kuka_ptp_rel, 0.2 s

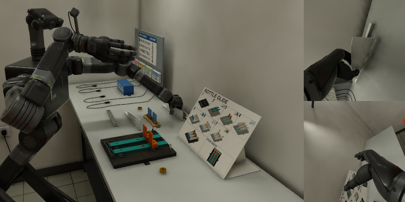R joints 96 58 -44 127 -134 91 -36, 471 -245 547, 83 54 -11, 54 -84 -8, 96, tips 15 -12 123, 21 106 124, 4 106 125, -13 107 122, -28 104 102. L joints 89 31 -123 56 47 -73 60, 615 458 38, -26 64 -73, -89 -45 -7, 12, tips 15 -33 124, 24 -62 125, 6 -60 126, -10 -40 66, -21 -39 60. Torso joints 315. Base. Camera 688 -1245 721, -12 93 -35, 99 13 2

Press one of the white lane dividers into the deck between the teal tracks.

L: PTP_REL {A1 -0.01, A2 0.03, A3 -0.02, A4 0.14, A5 -0.04, A6 -0.06, A7 0.12}
L: GRIP(4.9)
L: SET_thumb({thumb_x 0.1, thumb_y -2.3, thumb_z 0.0})
L: SET_index({index_x 0.0, index_y 3.0, index_z 0.1})
L: SET_middle({middle_x 0.0, middle_y 4.2, middle_z 0.1})
